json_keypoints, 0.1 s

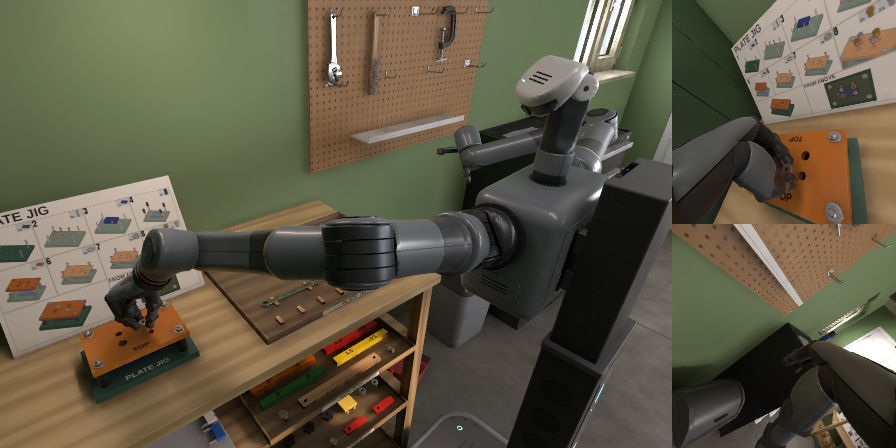R 475 -470 140, -5 -36 -93, 49 -82 29, 96, tips 17 -13 122, 29 106 123, 6 107 125, -18 107 121. L 497 681 107, 0 2 -100, -82 -57 -1, 9, tips 17 -32 124, 25 -59 125, 6 -56 125, -14 -43 56. Base. Camera -226 828 687, 64 -59 -49, -67 -74 1
{"right": {"points": [481.8, -426.5, 252.1, 446.6, -422.1, 123.6, 503.7, -517.4, 157.1], "thumb": [16.9, -12.8, 121.9], "index": [29.1, 106.0, 123.5], "middle": [5.6, 107.0, 124.6], "ring": [-18.0, 106.8, 121.1]}, "left": {"points": [496.6, 679.3, 227.1, 484.8, 673.2, 107.0, 508.8, 689.7, 107.3], "thumb": [17.1, -32.4, 123.5], "index": [24.6, -59.5, 124.9], "middle": [5.6, -56.3, 124.6], "ring": [-13.5, -42.6, 56.3]}, "base": [0.0, 0.0, 0.000]}

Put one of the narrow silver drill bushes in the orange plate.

{"right": {"thumb": [16.8, -12.7, 121.9], "index": [29.1, 105.9, 123.5]}, "left": {"points": [495.6, 678.0, 224.4, 489.0, 673.0, 104.3, 505.4, 684.4, 104.6], "thumb": [18.3, -43.3, 120.7], "index": [23.6, -51.7, 122.3], "middle": [5.6, -54.2, 123.7], "ring": [-13.4, -42.3, 56.5]}}
